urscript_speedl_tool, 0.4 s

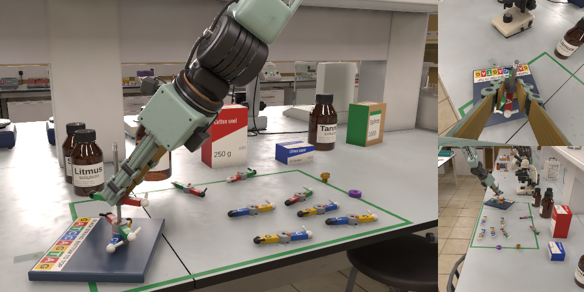R -187 263 715, -62 76 22, 34 0 94, 29. Base. Camera 1296, 0 24 97, 100 -1 0

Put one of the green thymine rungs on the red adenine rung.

speedl(in_tool([-0.049, 0.000, 0.057, 0.00, 0.00, 0.00]), a=5)
rq_move(255)
set_base([0.000, 0.000, 0.000])
